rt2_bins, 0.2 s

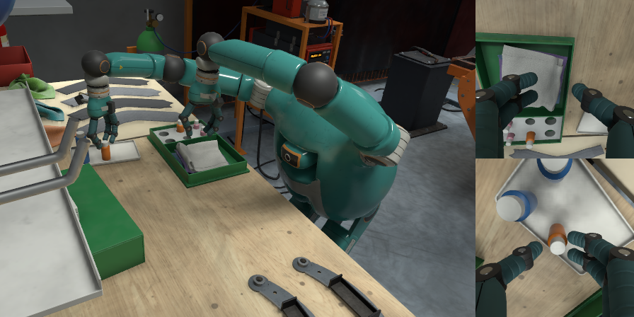R 618 -349 69, 0 0 -100, -84 -55 0, 29, tips 0 -23 146, 12 23 147, -12 23 147. L 427 -126 154, 8 -7 -99, 99 -12 9, 39, tips 0 29 145, 12 -28 146, -12 -28 146. Base. Camera 978 697 654, -56 -66 -51, -79 61 7

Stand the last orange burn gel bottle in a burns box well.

0 128 128 127 128 128 128 198 128 128 128 128 128 128 128 128 128 128 128 128 128 128 128 175 128 128 128 128 128 128 128 128 128 128 128 128
